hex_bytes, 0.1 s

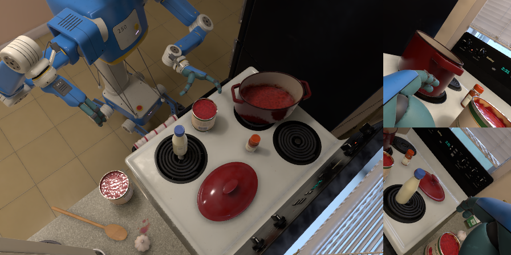R -314 743 419, 0 100 0, 83 0 -56, 96, tips 15 -37 106, 21 130 107, 4 130 108. L 63 964 621, 11 22 -97, -99 1 -12, 96, tips 15 33 109, 21 -127 110, 4 -128 111. Base. Camera 1048, 2 90 44, 100 -2 0

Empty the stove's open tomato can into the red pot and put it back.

8008008008008008000008008008008008008008008008007F67FB8BD8008008000007FE7E381C80182881B800827819800800800
